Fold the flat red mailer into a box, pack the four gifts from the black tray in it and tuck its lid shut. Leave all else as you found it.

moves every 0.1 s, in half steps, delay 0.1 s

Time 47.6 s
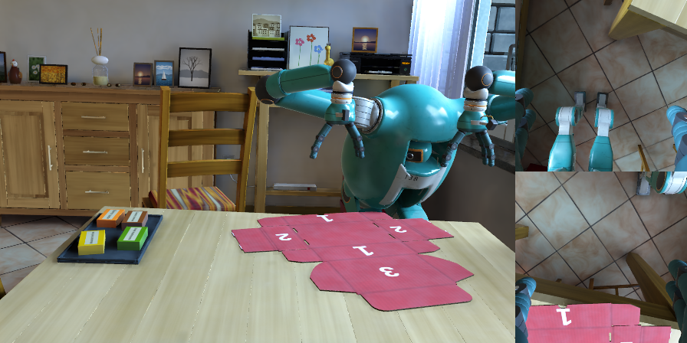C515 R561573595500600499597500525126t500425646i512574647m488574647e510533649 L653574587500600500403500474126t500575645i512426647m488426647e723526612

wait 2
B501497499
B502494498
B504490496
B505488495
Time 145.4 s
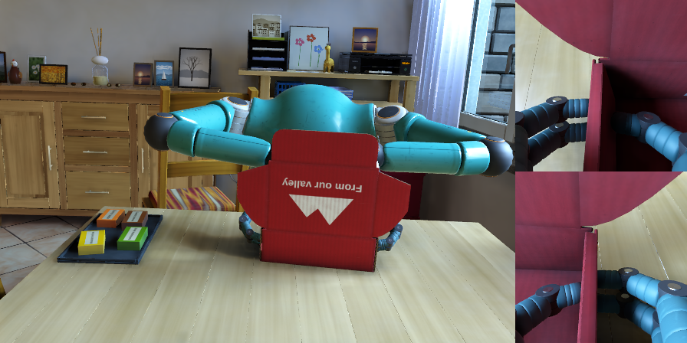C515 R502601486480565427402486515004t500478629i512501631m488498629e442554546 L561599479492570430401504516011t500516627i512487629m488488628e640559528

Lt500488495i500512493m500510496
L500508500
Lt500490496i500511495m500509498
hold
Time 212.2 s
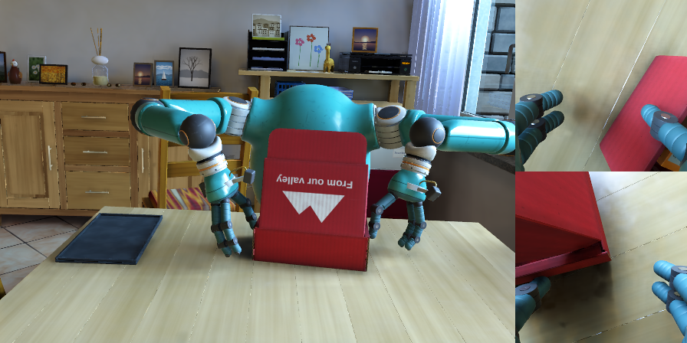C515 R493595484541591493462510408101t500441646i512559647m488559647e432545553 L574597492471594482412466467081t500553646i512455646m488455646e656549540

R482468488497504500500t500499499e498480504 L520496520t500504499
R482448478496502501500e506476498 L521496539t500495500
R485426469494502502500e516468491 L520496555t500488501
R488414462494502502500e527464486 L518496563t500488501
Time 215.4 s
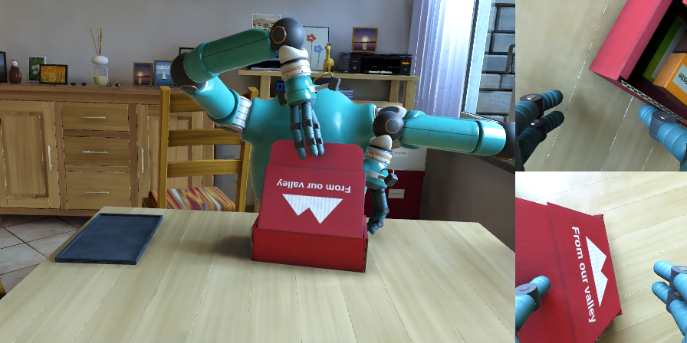C515 R529550489523594476468484407102t500440646i512559647m488559647e459515547 L560597516471593480411466471074t500546645i512455646m488455646e651550535

R512538533499496516500
R509532526499496513500
R505518514t500498499
R502506506500498503500
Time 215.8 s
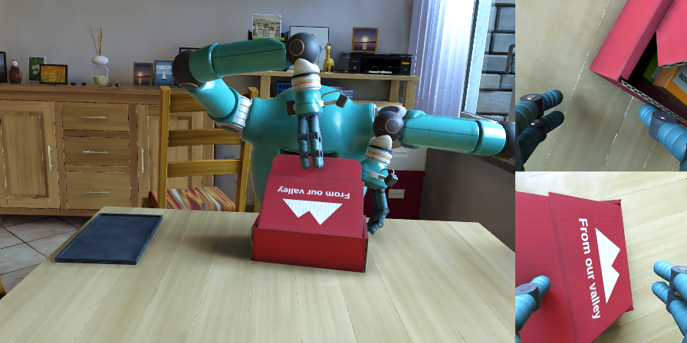C515 R531558495514596476473480406102t500440646i512559647m488559647e460515546 L560597516471593480411466471074t500546645i512455646m488455646e651550535

hold
R500500500
L503500500
R501502502 L517496503
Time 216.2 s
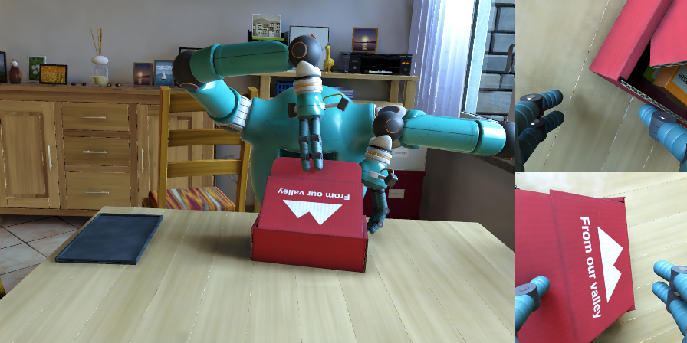C515 R531558495513596476473480406103t500439645i512559647m488559647e460515546 L560597516471593480411466471074t500546645i512455646m488455646e651550535

R502506503498500501500 L533488506
R502508503498500504500 L552478497500504500500
R503510505 L564472486500510500500
R503514508499498506500 L566466472500516500500
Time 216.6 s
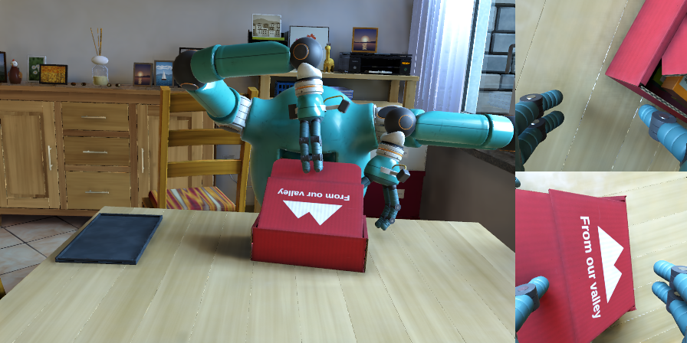C515 R531559496512596475474479406103t500439645i512559647m488559647e460515546 L570593515470593480410466474074t500546645i512455646m488455646e660544544

R504520509499496508500 L557460459503520500500
R507526513498496511500 L529458440503524500500
R507528513498496514500 L501460426502530499500e473504465
R507530513497496512500 L480466421502532499500e451512442
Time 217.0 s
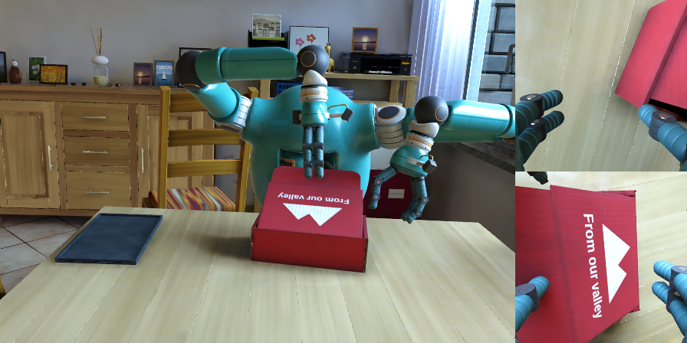C515 R532564499505596474478476405104t500439645i512559647m488559647e463515545 L577584503467594488407466490074t500546645i512455646m488455646e661542546

R505528511498496511500 L468472424502530499500
R505528511499496508500 L452488436502528499500
R504526509499498508500t500500501 L442500446500524500500
R503524508499498508500 L444510456500520500500
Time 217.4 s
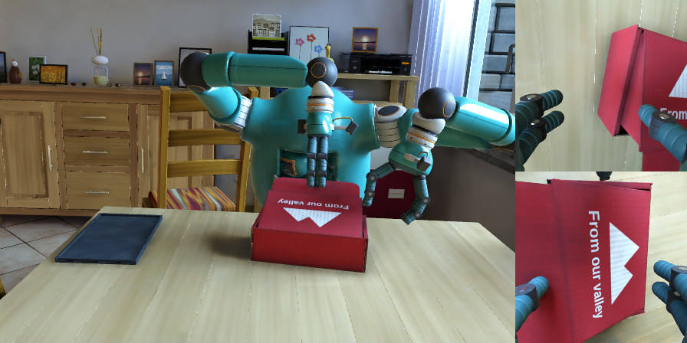C515 R533570501499596473482473405104t500439645i512559647m488559647e465516544 L569581491466594496406466508074t500546645i512455646m488455646e651545535

R505520507497498507500t500501500 L455516468500514500500
R503512505 L469522480500508500500
R501504502 L481526491
R500500500500500500500 L489526498
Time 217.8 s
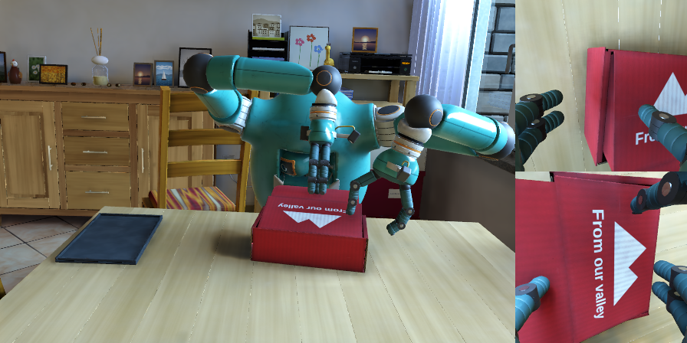C515 R534573502496596472484472406103t500440646i512559647m488559647e467517544 L560584485465594500408466516074t500546645i512455646m488455646e639549527

L493522500
L496514501
hold
hold
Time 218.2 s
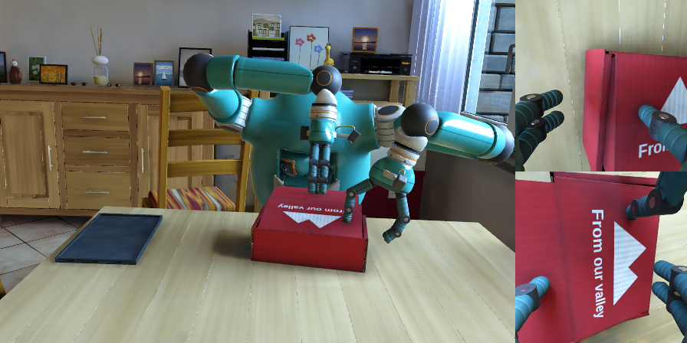C515 R534573502496596472484472405103t500440645i512559647m488559647e467517544 L559588484465594499408465516074t500546645i512455646m488455646e639551527

hold
R483500517512500499500 L500502500499500498500
R467502536524500495500e469502508 Lt500500501
R456508549530500493500e452506512
R454516553530500493500
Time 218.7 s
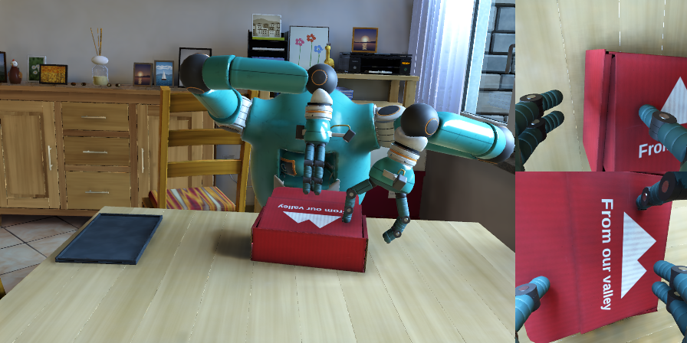C515 R530573507498598483483482403103t500440645i512559647m488559647e460517545 L559588484465594499408466517074t500546645i512455646m488455646e639551527

R457524550524500495500
R464528543514500500500
R479528525500500503500
R493526507490500503500
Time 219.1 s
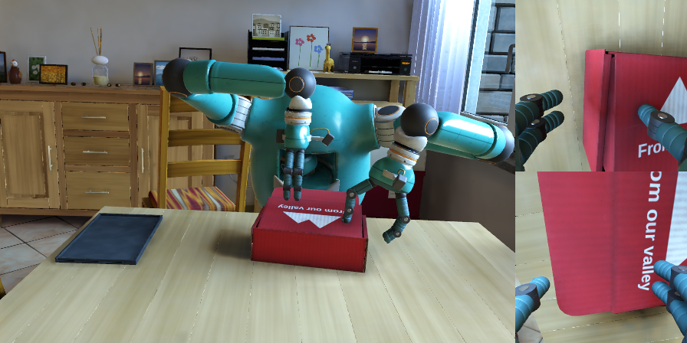C515 R522578517500600496483496401103t500440645i512559647m488559647e453520547 L559588484465594499408466517074t500546646i512455646m488455646e639551527

R498522497491500501500 L499502498
R498514494496500501500 L498500494
R500506493 L494492482500502500500
L490486465500504500500
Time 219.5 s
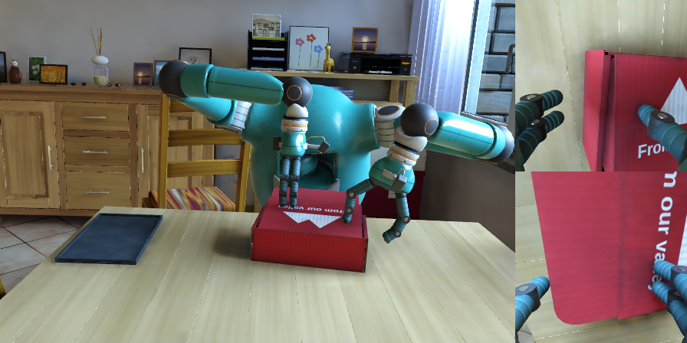C515 R521583517499600490483490402103t500440645i512559647m488559647e451522547 L559587483465594499408466517074t500546646i512455646m488455646e637551526

R500502497 L480490441499510498500
L469498422499516498500
Rm500500499 L455510424499518498500
L444518442499514498500
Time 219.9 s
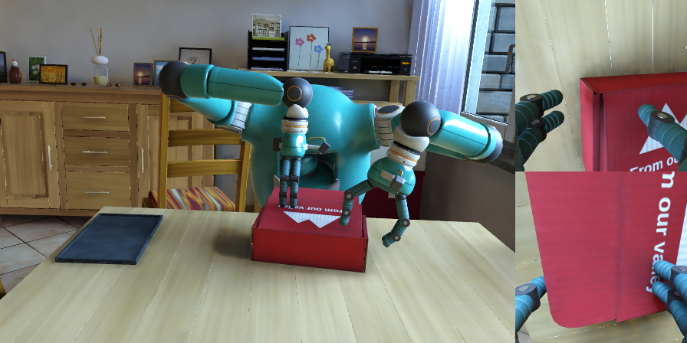C515 R521583516499600490483490402103t500440645i512559647m488559647e451522547 L555586472465594502409466523074t500546646i512455646m488455646e627550521

L427528473499508498500
R499502498502500499500 L418536502
R498502494 L427534518497500500500
R498502487503500500500 L446526521
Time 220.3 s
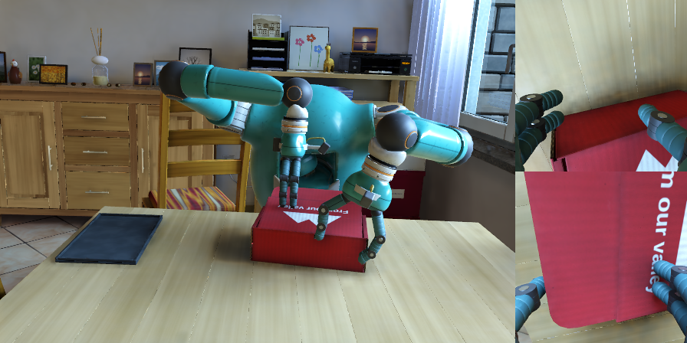C515 R520583516499600491483491402102t500440645i512559647m488559646e451522547 L538592466466594504411467530074t500546646i512455646m488455646e607553516

R498502484504500499500 L472514523
R498504487m500500501 L492506520
R499504491 L504500512
hold
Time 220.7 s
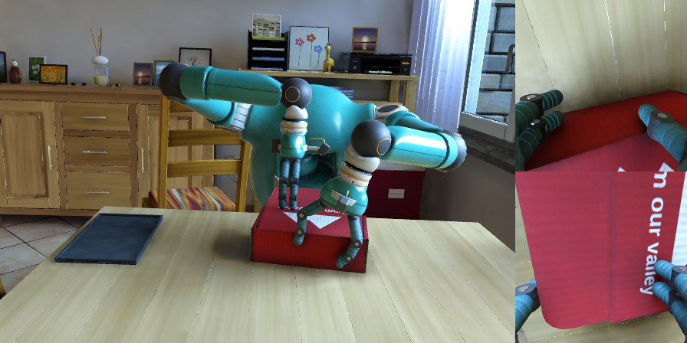C515 R520583514500600492483492402103t500439645i512560647m488559646e452523546 L533595470466594503410467530074t500546646i512455646m488455646e607554516

Lt500500499
hold
R498502497500500500500t500502501
R498496494490500503500t500503501
R497492490479500505500m500501500 Lt500501500
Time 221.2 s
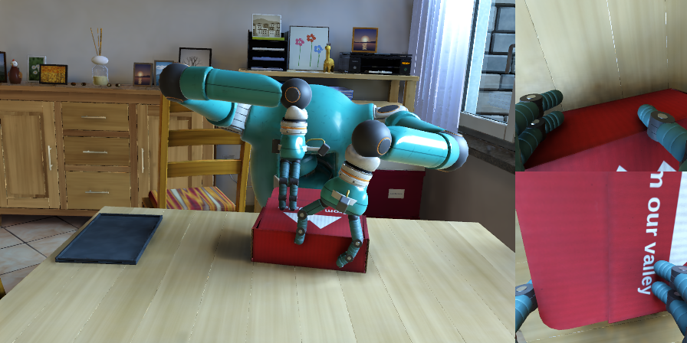C515 R520583513499599489484489402106t500436645i512560647m488559647e452522546 L533595470466594503410467529073t500545645i512455646m488455646e608554517

R498488484473498504500t500505501
R496490473471498504500t500506501e495480511 L500500503
R493494459478500503500t500508502 Lt500502500
R490498445t500512503 Lt500503500
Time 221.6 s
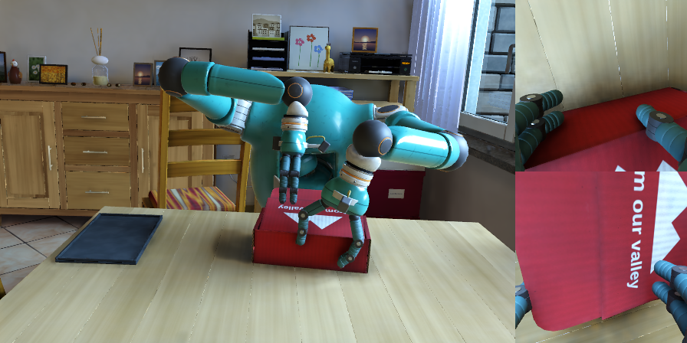C515 R520581510496596474486473405112t500431643i512560647m488560647e451520548 L534595469466594502410467528071t500543645i512455646m488455646e608554517

R488502435t500517504 Lt500505500
R488504428t500524506 Lt500508500
R489506429t500526506 Lt500509500
R490504441491502501500t500517503 Lt500507500
